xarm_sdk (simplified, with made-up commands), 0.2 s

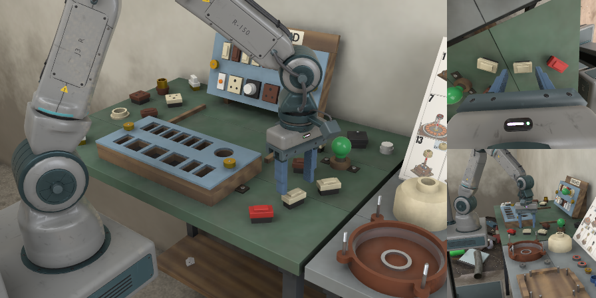R 387 -299 52, 0 0 -100, -97 25 0, 59. Camera -324 -735 565, 67 58 -47, 64 -77 -4
arm.set_servo_cartesian([387.0, -298.9, 51.7, 179.8, 0.2, -104.5])
arm.set_gripper_position(457)

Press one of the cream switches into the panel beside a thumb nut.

arm.set_servo_cartesian([384.0, -298.4, 43.6, 179.8, 0.2, -105.0])
